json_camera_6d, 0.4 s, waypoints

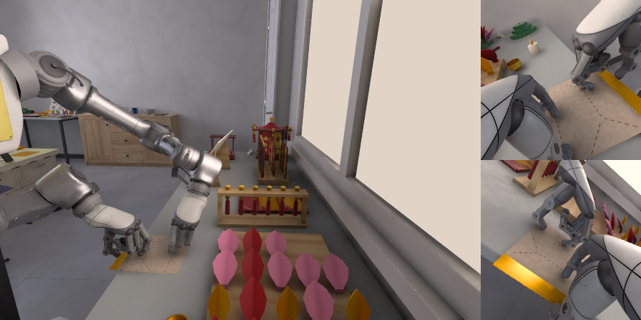R -284 242 628, 5 96 26, 100 -4 -4, 26, tips 15 22 122, 17 80 124, 7 47 80, -11 44 72. L -179 232 675, -30 92 26, 2 -26 96, 26, tips 15 -21 122, 17 -80 123, 7 -47 80, -11 -43 71. Base. Camera 412, 2 -96 -27
{"right": {"position": [-0.284, 0.242, 0.628], "rotation": [0.031, -0.260, 0.965, 0.998, -0.042, -0.044], "gripper": 0.026, "thumb": [0.015, 0.022, 0.122], "index": [0.017, 0.080, 0.124], "middle": [0.007, 0.047, 0.080], "ring": [-0.011, 0.044, 0.072]}, "left": {"position": [-0.179, 0.232, 0.675], "rotation": [-0.955, -0.292, -0.057, 0.023, -0.261, 0.965], "gripper": 0.026, "thumb": [0.015, -0.021, 0.122], "index": [0.017, -0.080, 0.123], "middle": [0.007, -0.047, 0.080], "ring": [-0.011, -0.043, 0.071]}, "base": [0.000, 0.000, 0.000]}

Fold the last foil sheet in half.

{"right": {"position": [-0.274, 0.231, 0.624], "rotation": [0.031, -0.268, 0.963, 0.993, -0.099, -0.060], "gripper": 0.026, "thumb": [0.015, 0.021, 0.123], "index": [0.017, 0.080, 0.123], "middle": [0.007, 0.047, 0.080], "ring": [-0.011, 0.044, 0.071]}, "left": {"position": [-0.180, 0.235, 0.676], "rotation": [-0.956, -0.286, -0.056, 0.022, -0.263, 0.965], "gripper": 0.026, "thumb": [0.015, -0.020, 0.123], "index": [0.016, -0.082, 0.124], "middle": [0.007, -0.047, 0.080], "ring": [-0.011, -0.043, 0.071]}, "base": [0.000, 0.000, 0.000]}
